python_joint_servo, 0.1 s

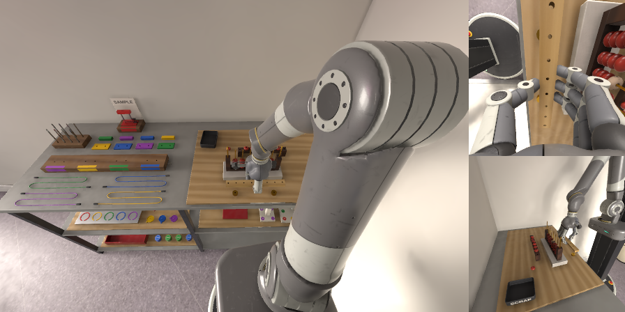R joints 20 9 19 136 -16 37 2, 431 -13 95, 5 -1 -100, 99 -14 5, 24, tips 0 -24 175, 30 23 178, 0 23 177, -30 23 177. Torso joints 758. Base. Camera 16 145 774, 65 -10 -76, -15 -99 0
arm.servo_j([0.351, 0.163, 0.336, 2.376, -0.278, 0.650, 0.044])
arm.gripper.move(0.024)
arm.move_thumb(0.000, -0.024, 0.175)
arm.move_index(0.030, 0.023, 0.178)
arm.move_middle(0.000, 0.023, 0.177)
arm.move_ring(-0.030, 0.023, 0.177)
torso.move(0.758)
base.move(0.000, 0.000, 0.000)

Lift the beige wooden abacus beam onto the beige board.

arm.servo_j([0.333, 0.204, 0.320, 2.414, -0.292, 0.558, 0.106])
arm.gripper.move(0.009)
arm.move_thumb(0.000, 0.001, 0.164)
arm.move_index(0.030, 0.009, 0.173)
arm.move_middle(0.000, 0.009, 0.173)
arm.move_ring(-0.030, 0.010, 0.173)
